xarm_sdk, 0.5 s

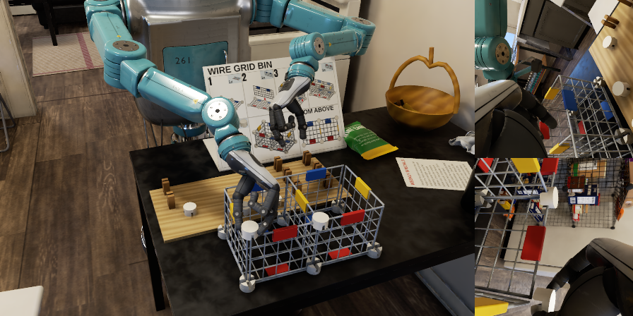R 789 -76 161, 56 -44 -70, 67 74 7, 15, tips 15 26 124, 16 67 126, 6 45 63. L 577 112 198, 50 9 -86, -32 94 -9, 33, tips 15 -14 124, 15 -80 125, 7 -44 74. Camera 1319 -299 681, -79 29 -54, 34 94 0
right.set_servo_cartesian([789.4, -76.2, 161.3, 174.1, 45.0, 133.3])
right.set_gripper_position(133)
right.move_thumb(15.5, 25.8, 124.2)
right.move_index(15.6, 66.9, 125.5)
right.move_middle(6.5, 44.8, 62.7)
left.set_servo_cartesian([576.6, 111.5, 197.8, -174.3, 29.8, -158.4])
left.set_gripper_position(296)
left.move_thumb(14.7, -13.6, 124.0)
left.move_index(14.7, -80.4, 125.2)
left.move_middle(6.5, -43.6, 74.0)

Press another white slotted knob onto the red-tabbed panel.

right.set_servo_cartesian([789.2, -78.7, 156.5, 173.5, 45.3, 133.3])
right.set_gripper_position(3)
right.move_thumb(16.6, 41.7, 120.2)
right.move_index(17.6, 51.2, 121.2)
right.move_middle(6.5, 44.8, 62.6)
left.set_servo_cartesian([576.6, 111.5, 197.9, -174.2, 29.8, -158.4])
left.set_gripper_position(298)
left.move_thumb(14.8, -13.7, 124.0)
left.move_index(14.7, -80.6, 125.2)
left.move_middle(6.6, -43.6, 74.1)
